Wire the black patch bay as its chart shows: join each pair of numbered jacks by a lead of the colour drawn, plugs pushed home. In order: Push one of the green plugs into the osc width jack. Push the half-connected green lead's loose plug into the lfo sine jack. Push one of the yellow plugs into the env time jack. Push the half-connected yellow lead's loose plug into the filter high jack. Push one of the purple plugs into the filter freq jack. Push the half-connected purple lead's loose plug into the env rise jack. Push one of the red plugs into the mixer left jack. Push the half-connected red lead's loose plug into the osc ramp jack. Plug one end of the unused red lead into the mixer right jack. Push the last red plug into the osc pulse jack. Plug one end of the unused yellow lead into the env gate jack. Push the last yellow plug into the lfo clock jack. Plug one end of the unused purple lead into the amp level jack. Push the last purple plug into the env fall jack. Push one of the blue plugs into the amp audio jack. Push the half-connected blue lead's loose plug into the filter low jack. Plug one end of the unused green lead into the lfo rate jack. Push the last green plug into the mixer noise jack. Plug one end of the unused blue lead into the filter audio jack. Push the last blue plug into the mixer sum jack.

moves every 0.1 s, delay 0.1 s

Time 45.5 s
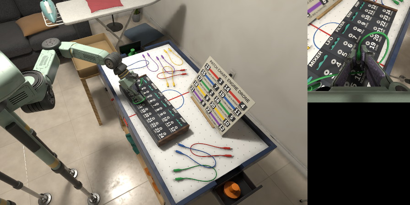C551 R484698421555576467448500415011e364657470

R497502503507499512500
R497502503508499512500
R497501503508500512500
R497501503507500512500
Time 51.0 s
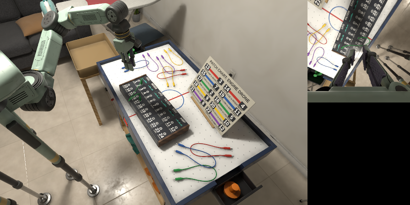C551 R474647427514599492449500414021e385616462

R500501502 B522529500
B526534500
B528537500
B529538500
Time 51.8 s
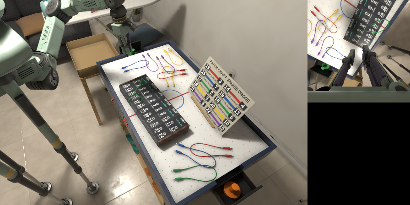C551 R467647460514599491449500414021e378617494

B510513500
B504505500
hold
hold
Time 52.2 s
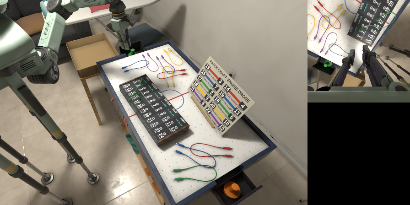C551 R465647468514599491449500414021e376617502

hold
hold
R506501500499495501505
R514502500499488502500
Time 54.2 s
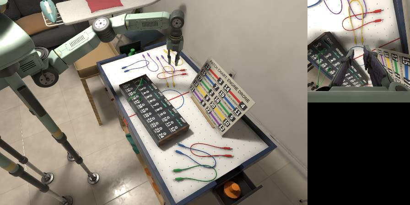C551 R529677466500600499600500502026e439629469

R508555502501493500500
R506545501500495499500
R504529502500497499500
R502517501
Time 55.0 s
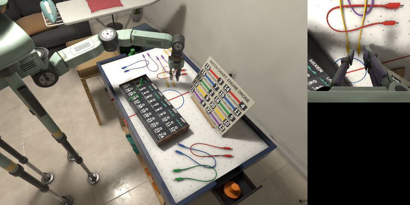C551 R533705467500600500599500515026e442642471

R501506500500501500500
R501514500
R500522500500501500500
R500524501500501500500
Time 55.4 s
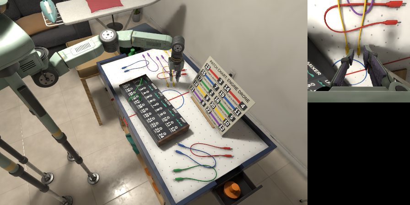C551 R533709467500600500599500514026e443643470

R500519501
R500513500
R500506499
R500502500
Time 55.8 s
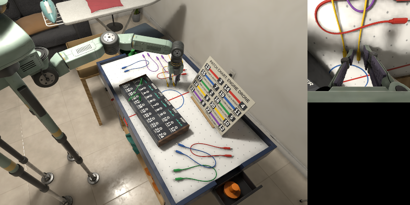C551 R533715467500600500599500513026e443647471

hold
R500500500500500500482
hold
hold
hold
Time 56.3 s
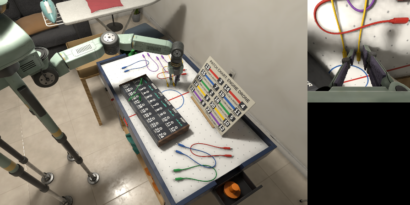C551 R533716467500600500599500513018e443648471

hold
hold
R500500500500500500496
hold
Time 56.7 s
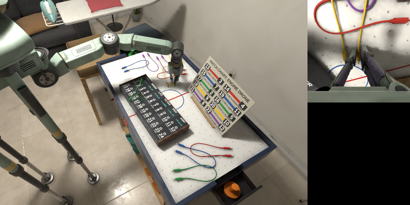C551 R533716467500600500599500513011e443648471

hold
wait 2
R500492500
R500483500500501500500
R500469501500502499500
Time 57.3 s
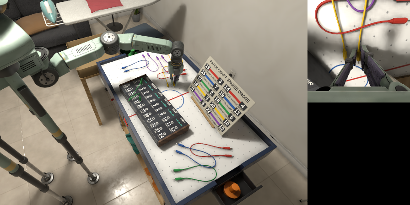C551 R533714467500600500599500513011e443647471

R499458501501503498500
R497444503502505497500
R495435505503508497500
R493430508503511495500
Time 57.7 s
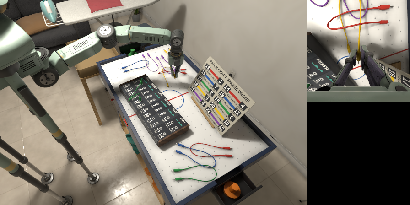C551 R532695468504600502600496507011e440638472

R492430510504514494500
R490428512506516493500
R490431511507516494500
R490431511507516494500e483475503
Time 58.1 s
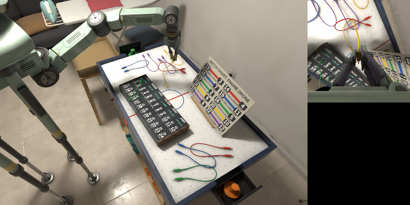C551 R529665472514599508598487486011e433623475

R490429511507517494500e484479501
R490431512508516494500e488481498
R490431512509516494500e489478494
R490431510510516494500e492480492
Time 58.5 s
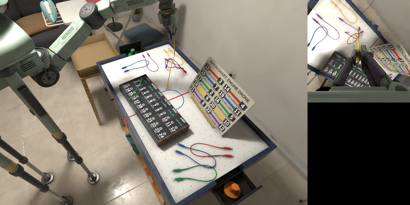C551 R525636477525596513591482462011e426613475

R491437506510515495500e495482489
R494449495509514497500
R496463483508514498500
R499485470508514499500e499495496
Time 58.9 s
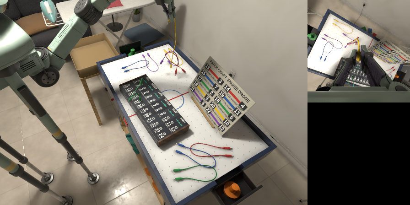C551 R521612478534592519579483441011e424605471

R501507463507514501500
R503530459506514503500
R503542459505514503500e507523515
R502543466504512503500e509526514
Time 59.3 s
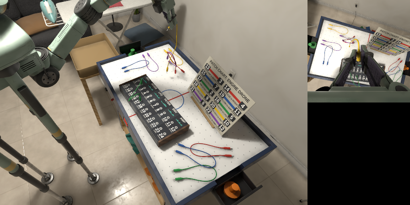C551 R522617462537591522565491425011e424605471

R502538474503509502500e507521510
R501525483501506502500
R500514488501504501500
R500504493
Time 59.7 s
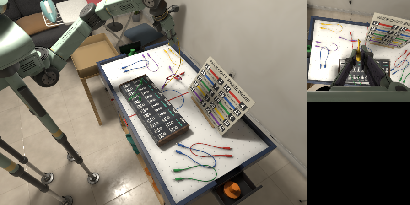C551 R522630452537591521556496417011e426613476

R500498495
R501494497
R500494498
R500496498
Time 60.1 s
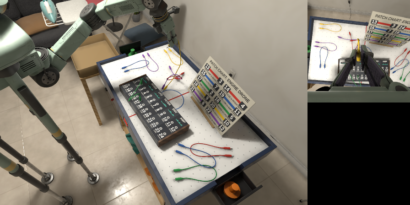C551 R523629450537591521555497417011e427613475

hold
hold
hold
hold
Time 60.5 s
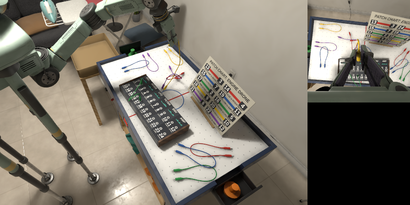C551 R522629450537591521555497417011e427613474

R500498499
R500496498
R500494497
R500494497
R500494497
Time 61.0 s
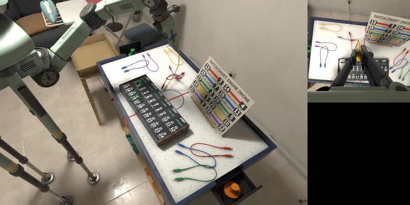C551 R522627449537591521555497417011e428612473

R500495498
R500495497
R500495497
R501499497
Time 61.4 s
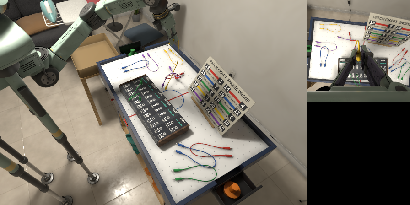C551 R522625448537591521555497417011e428611472

R501505498
R500516498500501500500
R500525497
R500535492501501499500
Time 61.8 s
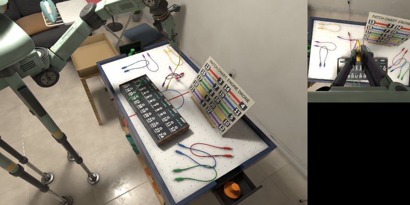C551 R523628447537591521555497416011e428612472

R500542484502501498500
R501545471503501496500
R502542460504501494500
R501540448505502492500e515513491
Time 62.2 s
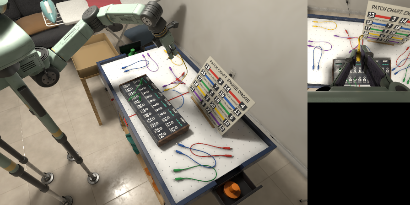C551 R523643441540589523554497416011e429618476

R501537442506502491500e520511483
R501537439506502490500
R502538438507501489500
R503540447507501489500
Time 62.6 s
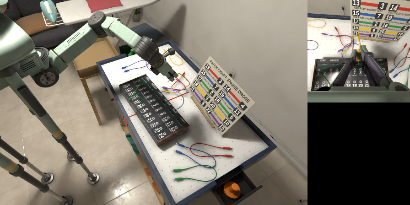C551 R524660417551581529551498414011e436622470

R503545455507502488500
R503550469507502488500
R503550480507502489500
R504544492506501491500
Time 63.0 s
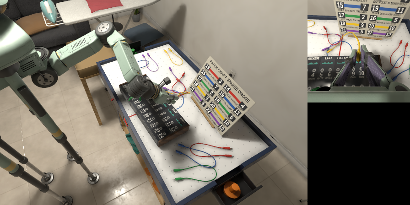C551 R525676399563569535550499413011e446628457

R503538497505501493500
R502526501
R501515501
R501507501500500500500
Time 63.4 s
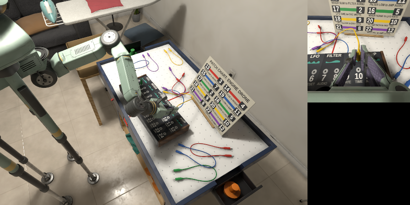C551 R526694396571558540549500413011e450635453

hold
hold
hold
hold
R499504500
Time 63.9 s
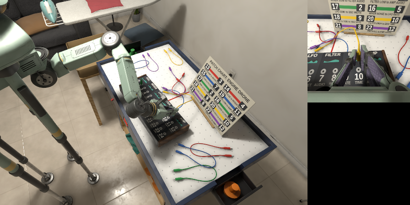C551 R527696396571558540549500413011e450636453

R498508499500500499500
R494507496
R491503494
R492503496
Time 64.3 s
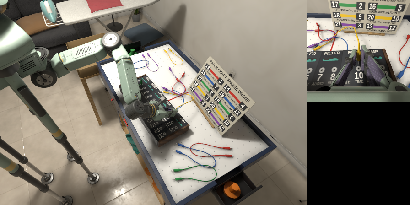C551 R526698396572557540549500413011e451637453

R496505499
R498505499
R496506498499500502500
R496506498497500507500
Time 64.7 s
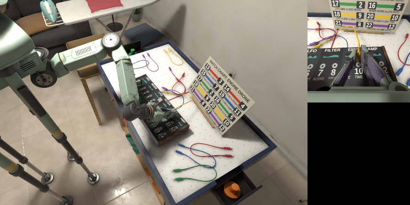C551 R523698395572556540549499413011e451638452

R497504498494500512500
R496503498492500515500
R495502497492501516500
R495502497492501516504
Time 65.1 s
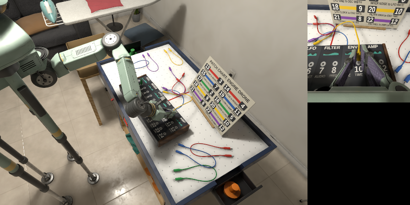C551 R523699394565567536549499413011e450638454

R496502498492500516500
R496502498491500516500
R497502498491500515500
R498501499491501515500
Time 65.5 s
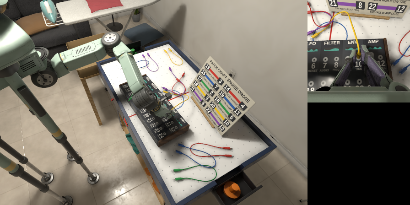C551 R522698394551581529549500413011e450640456

R498501499492501514500
R498501498495500509500
R498500498498500504500
hold
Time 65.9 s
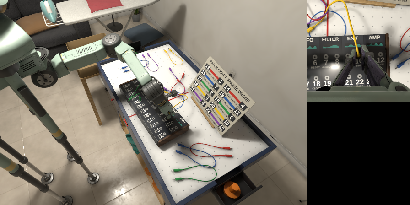C551 R522699394535592519549499413011e450642457

hold
hold
R499502499499500501490
R500504499
R500507499
